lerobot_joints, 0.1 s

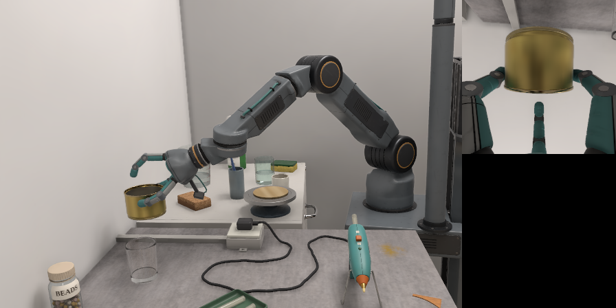R joints -50 42 80 -104 35 42, 650 503 935, 87 25 -42, -4 89 45, 90, tips 0 -63 146, 51 33 147, -31 18 145. Torso joints 344. Camera 67 1460 1269, 33 -92 -24, -94 -32 -6
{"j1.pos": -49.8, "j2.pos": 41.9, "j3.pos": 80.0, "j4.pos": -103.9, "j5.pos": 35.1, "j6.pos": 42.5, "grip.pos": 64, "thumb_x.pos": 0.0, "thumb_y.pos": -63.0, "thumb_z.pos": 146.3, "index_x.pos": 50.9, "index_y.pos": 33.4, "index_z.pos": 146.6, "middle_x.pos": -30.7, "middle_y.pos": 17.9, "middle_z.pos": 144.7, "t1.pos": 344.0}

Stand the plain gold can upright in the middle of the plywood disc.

{"j1.pos": -52.4, "j2.pos": 34.4, "j3.pos": 91.3, "j4.pos": -105.6, "j5.pos": 45.3, "j6.pos": 45.2, "grip.pos": 53, "thumb_x.pos": 0.0, "thumb_y.pos": -51.6, "thumb_z.pos": 146.8, "index_x.pos": 40.4, "index_y.pos": 19.0, "index_z.pos": 146.5, "middle_x.pos": -30.4, "middle_y.pos": 17.7, "middle_z.pos": 144.6, "t1.pos": 344.0}
